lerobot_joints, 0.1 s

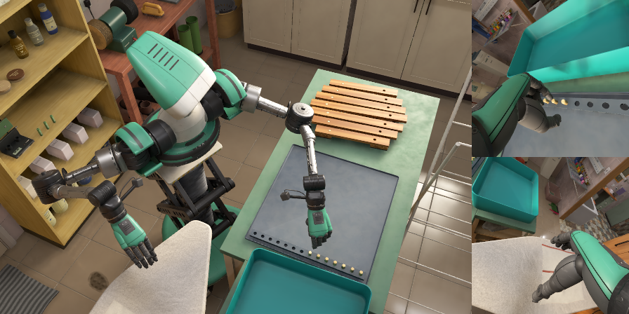R joints 106 110 -67 130 -85 82 -158, 346 -398 271, 0 0 -100, 100 0 0, 96, tips 15 -12 123, 21 106 124, 4 106 125, -12 107 122, -28 104 102. L joints 80 33 -72 80 69 -59 11, 626 81 82, 0 -1 -100, -83 56 -1, 19, tips 15 -23 125, 15 -70 125, 7 -44 74, -10 -40 66, -21 -39 60. Torso joints 262. Base. Camera 1050 -547 1449, -50 39 -77, 66 75 -6
{"right_j1.pos": 106.1, "right_j2.pos": 109.7, "right_j3.pos": -67.1, "right_j4.pos": 129.9, "right_j5.pos": -84.9, "right_j6.pos": 82.4, "right_j7.pos": -158.4, "right_grip.pos": 100, "right_thumb_x.pos": 15.0, "right_thumb_y.pos": -12.2, "right_thumb_z.pos": 123.0, "right_index_x.pos": 21.1, "right_index_y.pos": 105.7, "right_index_z.pos": 124.2, "right_middle_x.pos": 4.0, "right_middle_y.pos": 106.3, "right_middle_z.pos": 125.3, "right_ring_x.pos": -12.5, "right_ring_y.pos": 106.7, "right_ring_z.pos": 121.6, "right_little_x.pos": -28.1, "right_little_y.pos": 104.4, "right_little_z.pos": 102.2, "left_j1.pos": 79.9, "left_j2.pos": 33.4, "left_j3.pos": -72.0, "left_j4.pos": 80.1, "left_j5.pos": 68.7, "left_j6.pos": -59.4, "left_j7.pos": 11.1, "left_grip.pos": 20, "left_thumb_x.pos": 15.2, "left_thumb_y.pos": -22.7, "left_thumb_z.pos": 124.5, "left_index_x.pos": 15.2, "left_index_y.pos": -70.2, "left_index_z.pos": 125.4, "left_middle_x.pos": 6.5, "left_middle_y.pos": -43.9, "left_middle_z.pos": 74.4, "left_ring_x.pos": -9.7, "left_ring_y.pos": -39.9, "left_ring_z.pos": 65.8, "left_little_x.pos": -21.0, "left_little_y.pos": -39.2, "left_little_z.pos": 59.6, "t1.pos": 262.0, "forward.pos": 0.0, "left.pos": 0.0, "turn_left.pos": 0.0}

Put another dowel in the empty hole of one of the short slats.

{"right_j1.pos": 106.1, "right_j2.pos": 109.8, "right_j3.pos": -67.1, "right_j4.pos": 129.8, "right_j5.pos": -84.8, "right_j6.pos": 82.4, "right_j7.pos": -158.4, "right_grip.pos": 100, "right_thumb_x.pos": 14.9, "right_thumb_y.pos": -12.0, "right_thumb_z.pos": 123.1, "right_index_x.pos": 21.1, "right_index_y.pos": 105.6, "right_index_z.pos": 124.3, "right_middle_x.pos": 3.9, "right_middle_y.pos": 106.3, "right_middle_z.pos": 125.3, "right_ring_x.pos": -12.6, "right_ring_y.pos": 106.7, "right_ring_z.pos": 121.6, "right_little_x.pos": -28.2, "right_little_y.pos": 104.3, "right_little_z.pos": 102.2, "left_j1.pos": 79.6, "left_j2.pos": 30.0, "left_j3.pos": -72.5, "left_j4.pos": 77.0, "left_j5.pos": 67.6, "left_j6.pos": -58.5, "left_j7.pos": 11.1, "left_grip.pos": 14, "left_thumb_x.pos": 15.2, "left_thumb_y.pos": -26.7, "left_thumb_z.pos": 124.0, "left_index_x.pos": 15.3, "left_index_y.pos": -65.9, "left_index_z.pos": 124.9, "left_middle_x.pos": 6.5, "left_middle_y.pos": -44.0, "left_middle_z.pos": 73.5, "left_ring_x.pos": -9.7, "left_ring_y.pos": -40.4, "left_ring_z.pos": 65.9, "left_little_x.pos": -20.7, "left_little_y.pos": -39.3, "left_little_z.pos": 59.7, "t1.pos": 262.0, "forward.pos": -0.1, "left.pos": 0.2, "turn_left.pos": 0.0}
